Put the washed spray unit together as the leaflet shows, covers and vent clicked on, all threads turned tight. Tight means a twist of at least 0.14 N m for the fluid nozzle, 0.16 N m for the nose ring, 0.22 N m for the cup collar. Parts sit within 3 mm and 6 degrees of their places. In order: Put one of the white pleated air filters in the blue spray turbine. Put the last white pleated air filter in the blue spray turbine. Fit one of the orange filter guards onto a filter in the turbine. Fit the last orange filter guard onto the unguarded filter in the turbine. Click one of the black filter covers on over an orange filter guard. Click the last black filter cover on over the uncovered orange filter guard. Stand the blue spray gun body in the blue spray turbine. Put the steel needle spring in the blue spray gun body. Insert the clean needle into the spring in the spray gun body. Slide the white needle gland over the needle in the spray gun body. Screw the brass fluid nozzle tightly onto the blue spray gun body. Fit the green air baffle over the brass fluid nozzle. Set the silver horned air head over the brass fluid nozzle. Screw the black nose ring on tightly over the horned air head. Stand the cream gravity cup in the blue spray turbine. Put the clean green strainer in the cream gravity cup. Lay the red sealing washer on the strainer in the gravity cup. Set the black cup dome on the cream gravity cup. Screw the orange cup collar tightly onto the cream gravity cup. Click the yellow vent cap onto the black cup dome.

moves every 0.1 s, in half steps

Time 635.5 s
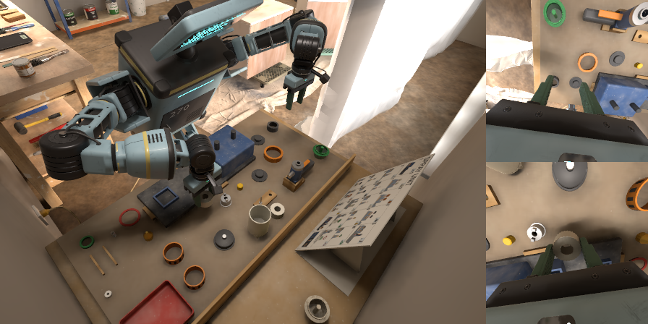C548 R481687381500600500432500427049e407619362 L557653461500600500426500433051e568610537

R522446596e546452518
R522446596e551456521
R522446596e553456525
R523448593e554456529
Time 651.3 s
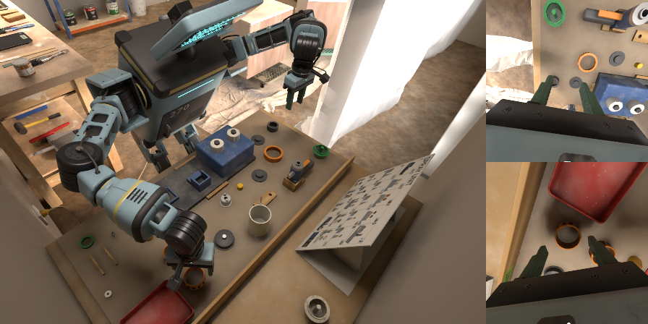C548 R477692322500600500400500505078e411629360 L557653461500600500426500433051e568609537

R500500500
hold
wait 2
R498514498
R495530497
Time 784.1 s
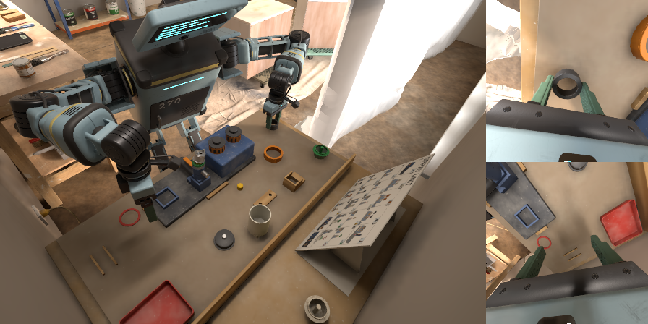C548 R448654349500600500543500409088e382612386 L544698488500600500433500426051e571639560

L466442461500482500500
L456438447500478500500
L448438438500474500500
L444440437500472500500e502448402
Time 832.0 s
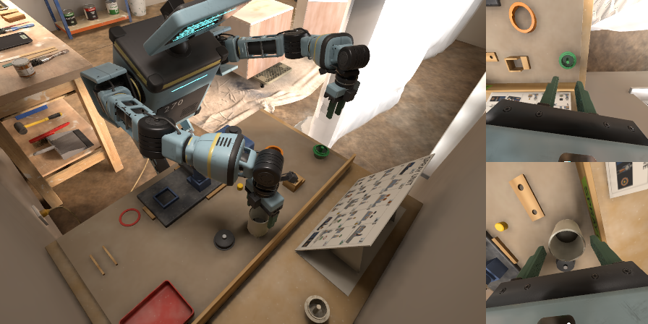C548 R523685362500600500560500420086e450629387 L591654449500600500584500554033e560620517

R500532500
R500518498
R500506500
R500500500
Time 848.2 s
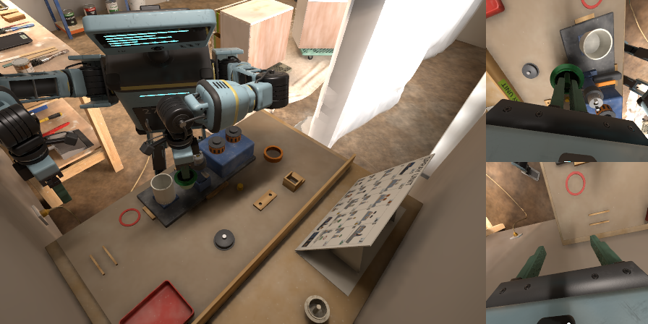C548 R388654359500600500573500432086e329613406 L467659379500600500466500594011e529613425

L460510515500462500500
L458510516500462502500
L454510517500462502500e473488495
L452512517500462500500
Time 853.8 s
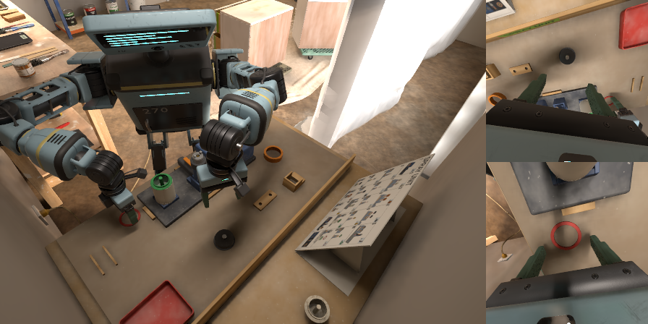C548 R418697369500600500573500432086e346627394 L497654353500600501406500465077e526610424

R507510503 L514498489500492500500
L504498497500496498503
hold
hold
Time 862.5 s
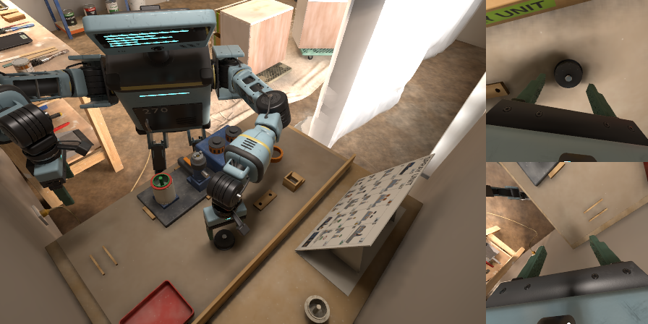C548 R394654359500600500538500407083e333611404 L498696352500600500407500462080e531629421

L497544496e493516493
L500538500
L500526500
L500514500
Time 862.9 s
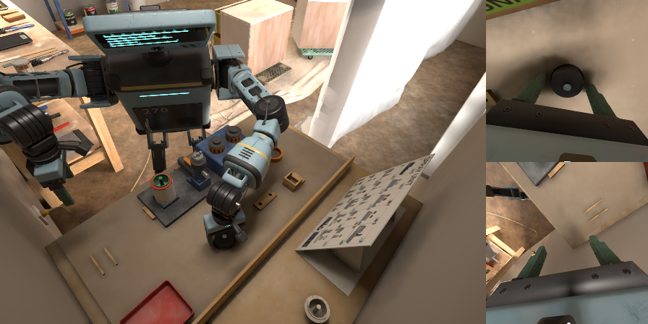C548 R394654359500600500538500407083e333611404 L497704352500600500407500462080e530633420

L500506500
hold
L500500500500500500478
hold
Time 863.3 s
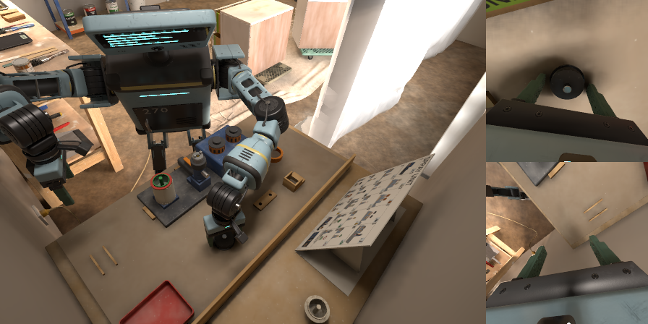C548 R394654359500600500538500407083e333611404 L497705352500600500407500462073e531633420

hold
hold
hold
hold
L498482502
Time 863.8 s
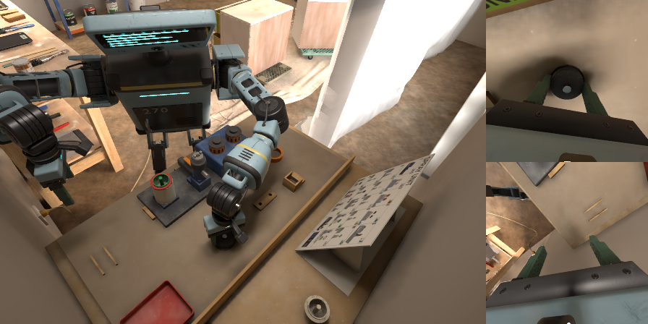C548 R394654359500600500538500407083e333611404 L497705352500600500407500462060e530633420

L491462506
L475446517500494500500
L457438530502488500500
Re500500500 L440432539500484500500e493450507
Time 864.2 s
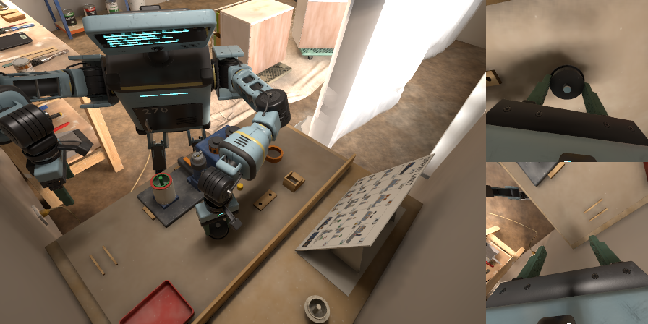C548 R394654359500600500538500407083e333611404 L490692356500600500410500457060e531627421

L429434546500482500500e487444508
L427436548500482500500e483448507
L427434548502482500500e478458504
L429434548502482500500e474458505
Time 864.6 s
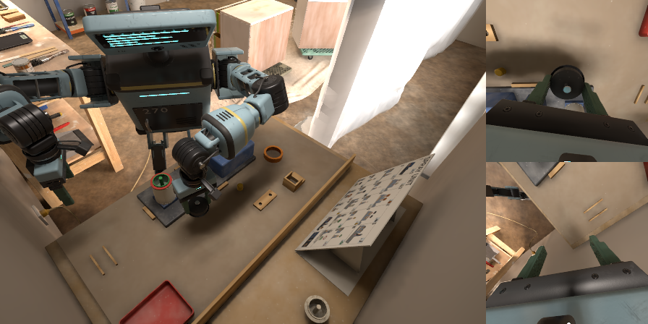C548 R394654359500600500538500407083e333611405 L475678366500600500417500445060e528616423

R500502500 L427438548500482500500e470456505
L424444551500482500500e467456506
L420456553500482500500
L422476551500482500500
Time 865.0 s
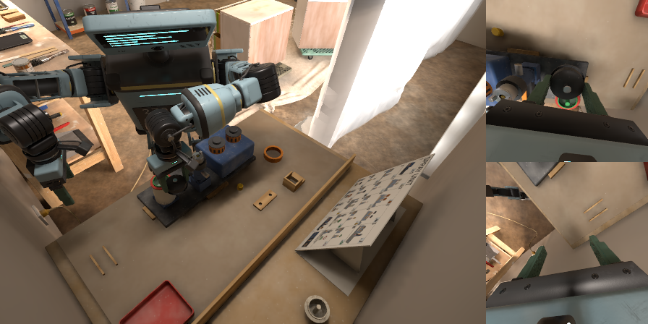C548 R394654359500600500538500407083e333611405 L458667377500600500425500434060e520607424

L431492545500482500500
L447502532500486502500
L466504523500490502500
L484504511
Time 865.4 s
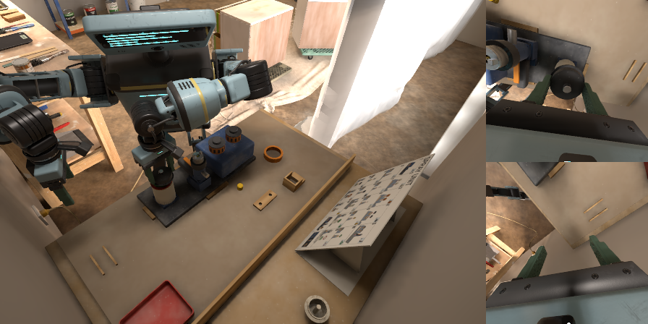C548 R394654359500600500538500407083e333611404 L448667384500600500432500427060e514605423

L492502503
hold
hold
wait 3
L495508507
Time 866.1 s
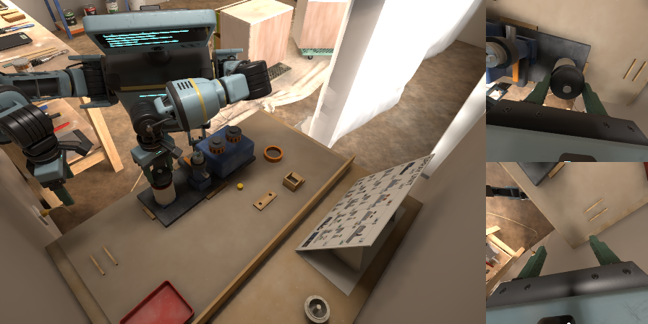C548 R394654359500600500538500407083e333611405 L447667384500600500432500427060e514605423

L488514514
L490516512
L495514505
L498516502e496500499
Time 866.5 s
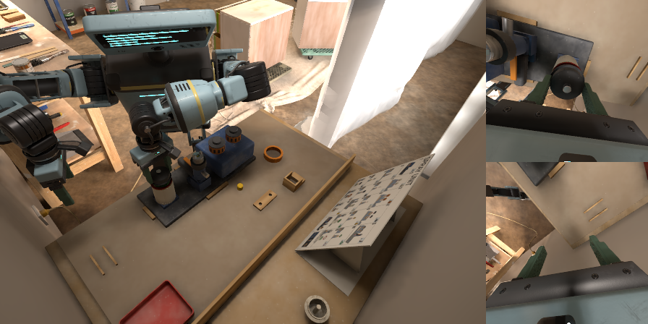C548 R394654359500600500538500407083e333611405 L445670386500600500432500427060e513606422

L500516500
L500516500
L500518500
L500514500
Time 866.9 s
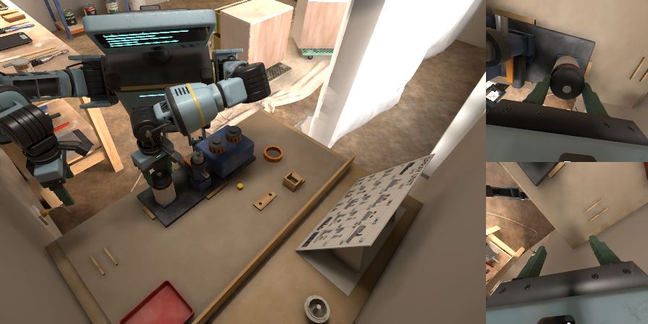C548 R394654359500600500538500407083e333611405 L445674386500600500432500427060e513606422

hold
hold
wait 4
L500502500500498500516
hold
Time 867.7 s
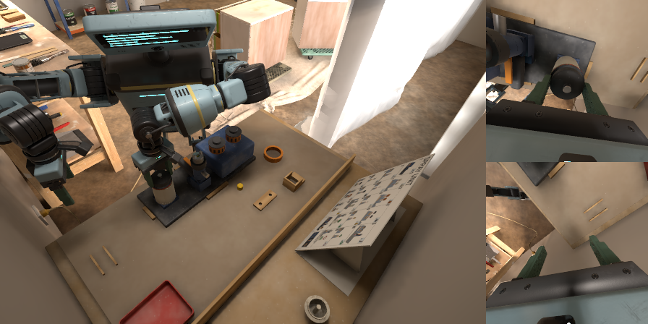C548 R394654359500600500538500407083e333611404 L445674386500600500432500427068e513607422

hold
hold
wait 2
L500480500
L500456500
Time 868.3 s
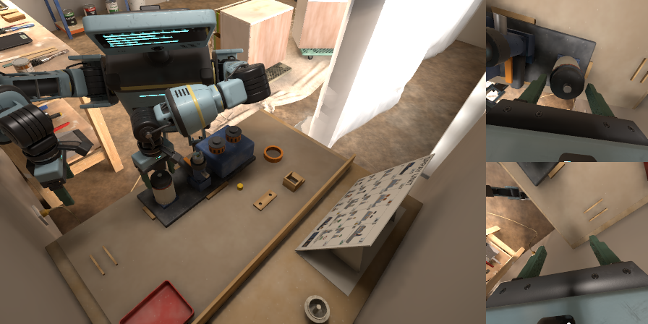C548 R394654359500600500538500407083e333611404 L445673386500600500432500427076e513606422

L500436500
L500426502e495466517
L500428500
L498442500
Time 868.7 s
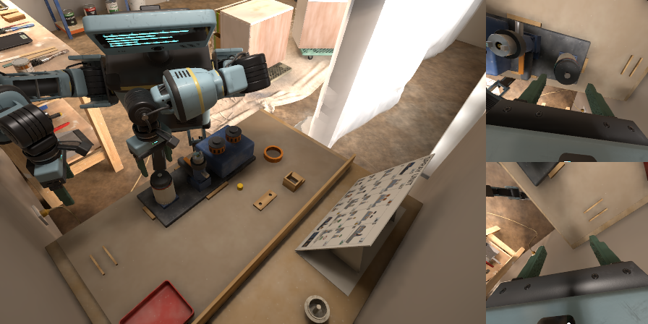C548 R394654359500600500538500407083e333611404 L445658386500600500432500426076e512600425

L500470500
L500490500
hold
hold
B499500501
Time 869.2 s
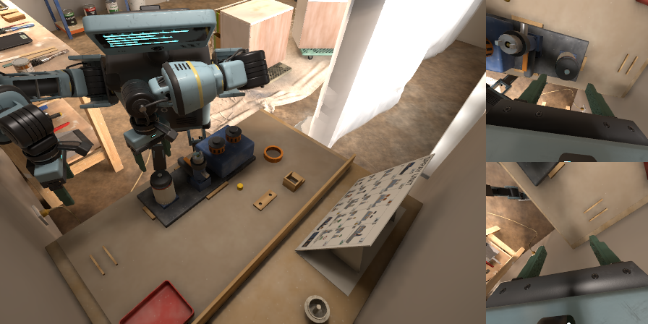C548 R394654359500600500538500407083e333611404 L445654386500600500432500426076e512599426

B494497511
B486491528
B477484545
B472481554
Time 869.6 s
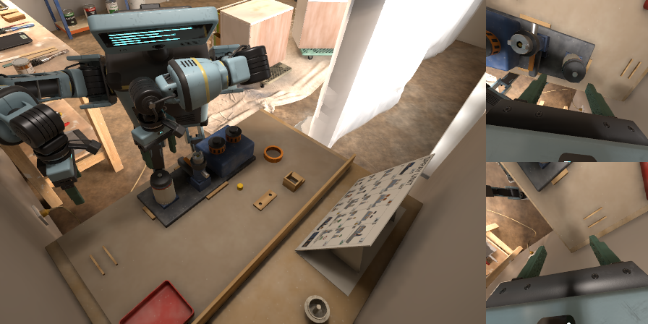C548 R401654361500600500545500411083e336611402 L450655392500600500438500422076e512599437

B472481553
B478485543
B487491526
hold
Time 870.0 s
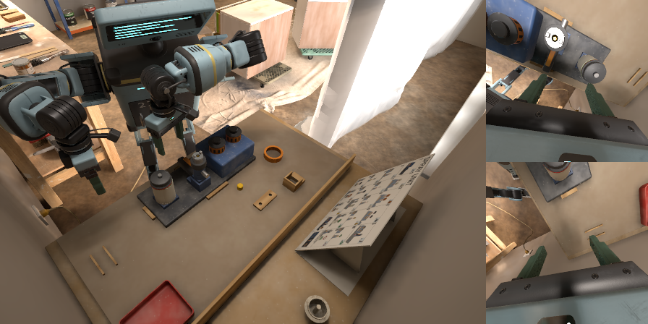C548 R410654367500600500556500417083e341611399 L454654404500600499449499414076e511599456

hold
hold
hold
hold
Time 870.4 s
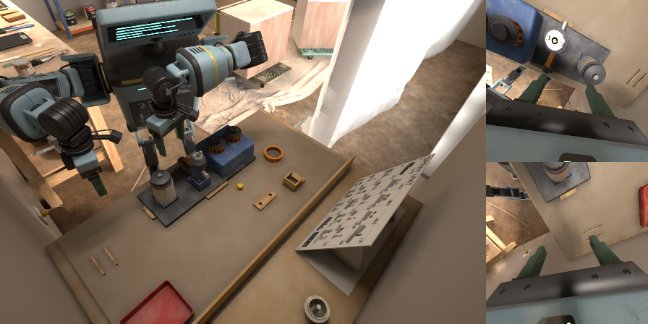C548 R410654366500600500556500417083e341611398 L455654403500600500448500414076e511599456

hold
hold
hold
R493500485 L518500509500502500500
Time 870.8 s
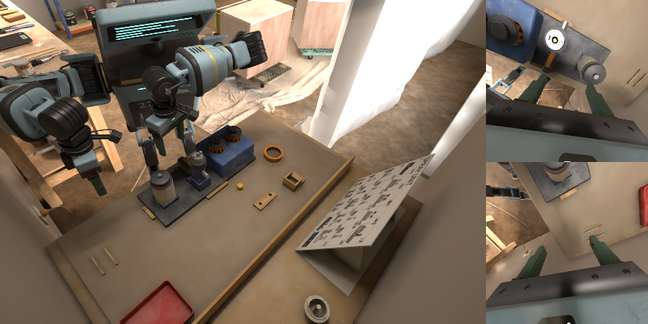C548 R410654366500600500556500417083e341611398 L455654403500600500448500414076e511599456

R486500470 L540500521500502500503
R482500455 L565502531500504500500
R478500445 L580502536500506500504
R473500442 L589502543500506500500e579502555
